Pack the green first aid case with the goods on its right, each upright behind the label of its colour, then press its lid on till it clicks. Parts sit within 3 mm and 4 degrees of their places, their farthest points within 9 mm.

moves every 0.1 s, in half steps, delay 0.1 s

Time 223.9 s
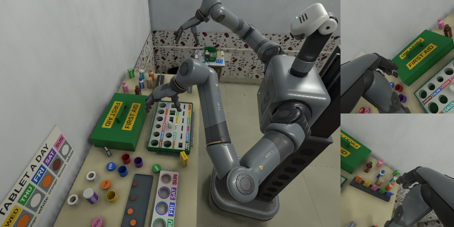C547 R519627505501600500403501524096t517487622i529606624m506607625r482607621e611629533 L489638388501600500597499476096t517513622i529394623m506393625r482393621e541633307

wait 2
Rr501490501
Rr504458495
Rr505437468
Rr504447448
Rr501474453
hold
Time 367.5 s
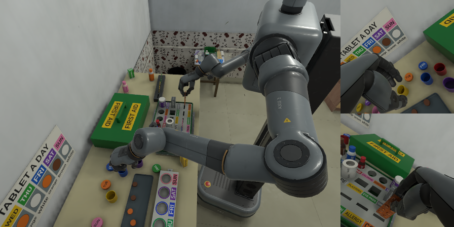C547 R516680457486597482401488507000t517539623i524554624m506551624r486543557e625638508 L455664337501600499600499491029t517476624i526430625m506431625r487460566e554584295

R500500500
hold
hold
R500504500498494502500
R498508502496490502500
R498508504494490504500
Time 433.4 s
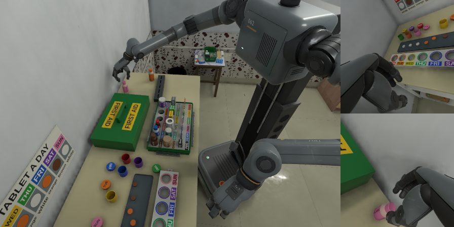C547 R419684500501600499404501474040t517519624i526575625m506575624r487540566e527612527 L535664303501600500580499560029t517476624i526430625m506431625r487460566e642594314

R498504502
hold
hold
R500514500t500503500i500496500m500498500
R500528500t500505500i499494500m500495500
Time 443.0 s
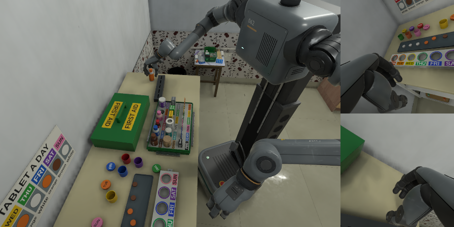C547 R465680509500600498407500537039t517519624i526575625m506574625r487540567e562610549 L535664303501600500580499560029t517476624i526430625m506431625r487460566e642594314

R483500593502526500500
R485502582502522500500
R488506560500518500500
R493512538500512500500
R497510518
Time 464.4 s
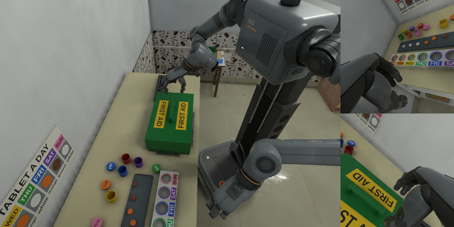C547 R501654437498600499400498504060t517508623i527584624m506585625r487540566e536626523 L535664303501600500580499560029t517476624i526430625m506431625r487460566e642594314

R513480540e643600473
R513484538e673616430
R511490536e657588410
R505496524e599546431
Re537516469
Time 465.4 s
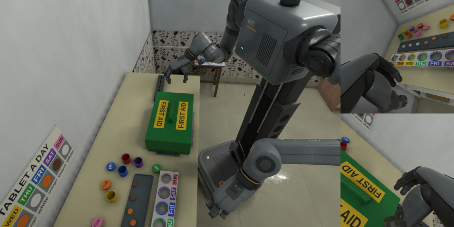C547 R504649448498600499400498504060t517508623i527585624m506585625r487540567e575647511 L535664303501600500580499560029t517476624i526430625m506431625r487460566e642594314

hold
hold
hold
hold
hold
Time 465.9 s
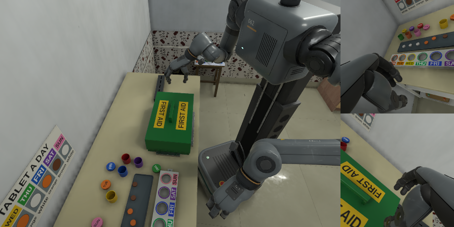C547 R504649448498600499400498504060t517508623i527585624m506585625r487540567e575647511 L535664303501600500580499560029t517476624i526430625m506431625r487460566e642594314

hold
hold
hold
hold
hold
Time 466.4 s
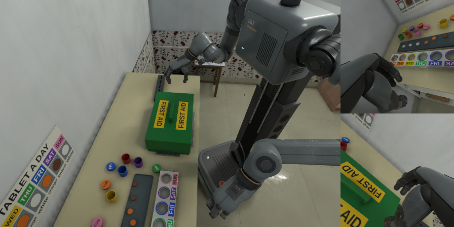C547 R504649448498600499400498504060t517508623i527585624m506585625r487540567e575647511 L535664303501600500580499560029t517476624i526430625m506431625r487460566e642594314

done
